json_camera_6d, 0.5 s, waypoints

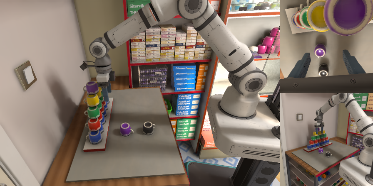R -153 6 777, 4 85 53, 0 -53 85, 68. Base. Camera 1441, -4 -85 -53
{"arm": {"position": [-0.153, 0.006, 0.777], "rotation": [-0.999, 0.034, 0.019, -0.001, -0.526, 0.850], "gripper": 0.068}, "base": [0.000, 0.000, 0.000]}

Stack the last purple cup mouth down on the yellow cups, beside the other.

{"arm": {"position": [-0.076, 0.149, 0.824], "rotation": [-0.820, 0.328, -0.469, -0.571, -0.415, 0.708], "gripper": 0.068}, "base": [0.000, 0.000, 0.000]}
